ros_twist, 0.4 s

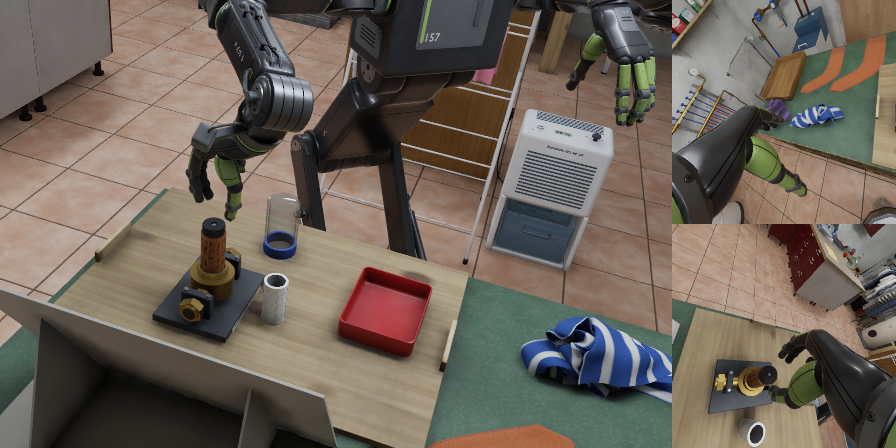R 398 -576 200, 2 1 -100, -94 -33 -2, 45, tips 15 17 124, 24 77 125, 7 77 125, -10 40 67, -21 39 60. L 506 -12 363, 0 0 -100, -100 0 0, 96, tips 15 12 123, 21 -106 124, 4 -106 125, -13 -107 122, -28 -104 102. Base. Camera 1204 -846 777, -71 41 -57, 42 90 12

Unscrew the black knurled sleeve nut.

right_twist: {linear: {x: 0.002, y: -0.005, z: -0.017}, angular: {x: 0.00, y: 0.00, z: -0.02}}
right_gripper: {position: 0.046}
right_thumb: {thumb_x: 0.000, thumb_y: 0.000, thumb_z: 0.000}
right_index: {index_x: 0.000, index_y: 0.000, index_z: 0.000}
right_middle: {middle_x: 0.000, middle_y: 0.000, middle_z: 0.000}
right_ring: {ring_x: 0.000, ring_y: 0.000, ring_z: 0.000}
right_little: {little_x: 0.000, little_y: 0.000, little_z: 0.000}
left_twist: {linear: {x: -0.001, y: 0.000, z: 0.001}, angular: {x: 0.00, y: 0.00, z: 0.00}}
left_gripper: {position: 0.096}
left_thumb: {thumb_x: 0.000, thumb_y: 0.000, thumb_z: 0.000}
left_index: {index_x: 0.000, index_y: 0.000, index_z: 0.000}
left_middle: {middle_x: 0.000, middle_y: 0.000, middle_z: 0.000}
left_ring: {ring_x: 0.000, ring_y: 0.000, ring_z: 0.000}
left_little: {little_x: 0.000, little_y: 0.000, little_z: 0.000}
cmd_vel: {linear: {x: 0.000, y: 0.000}, angular: {z: 0.000}}
